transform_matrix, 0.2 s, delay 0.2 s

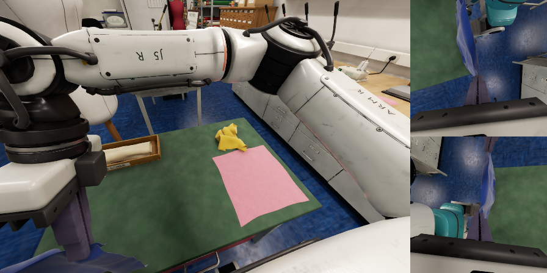R 243 150 1025, -36 22 -91, 93 -1 -37, 3. L 244 359 1024, -37 10 -92, -93 1 38, 2. Base. Head -17 43. Camera 149 -25 1299, 70 -22 -68, -30 -95 0
right matrix: 0.087 0.928 -0.363 0.243 0.975 -0.006 0.221 0.150 0.203 -0.374 -0.905 1.025; gripper: 0.003
left matrix: -0.049 -0.927 -0.372 0.244 -0.995 0.013 0.098 0.359 -0.086 0.375 -0.923 1.024; gripper: 0.002
base: 0.000 0.000 0.000
head: -0.301 0.752

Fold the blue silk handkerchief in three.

right matrix: 0.072 0.950 -0.303 0.275 0.975 -0.004 0.221 0.151 0.209 -0.311 -0.927 0.996; gripper: 0.005
left matrix: -0.042 -0.951 -0.306 0.275 -0.995 0.012 0.098 0.359 -0.090 0.309 -0.947 0.996; gripper: 0.000
